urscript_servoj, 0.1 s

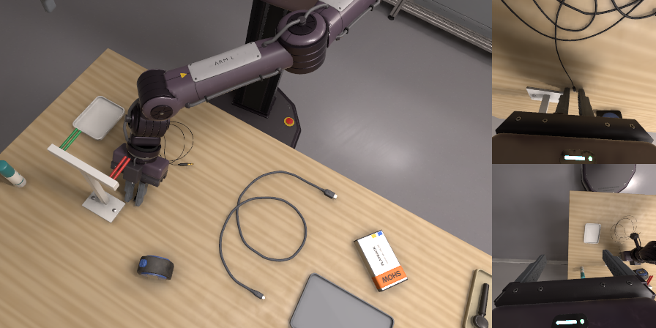R joints -21 143 21 89 -79 48 114, 481 -385 321, 0 0 -100, 0 100 0, 110. L joints 81 -16 -105 36 -56 -22 142, 668 -104 16, 55 1 -84, -1 100 0, 16. Torso joints 681. Camera 874 134 823, -44 -3 -90, -35 92 14
servoj([-0.3734, 2.4939, 0.3748, 1.5527, -1.3859, 0.8397, 1.9957]) # right
rq_move(0) # right
servoj([1.4137, -0.2837, -1.8347, 0.6330, -0.9701, -0.3856, 2.4751]) # left
rq_move(219) # left
set_torso([0.681])

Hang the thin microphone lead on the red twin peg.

servoj([-0.3747, 2.4949, 0.3748, 1.5514, -1.3857, 0.8403, 1.9953]) # right
servoj([1.4111, -0.2851, -1.8358, 0.6288, -0.9674, -0.3844, 2.4730]) # left
rq_move(240) # left
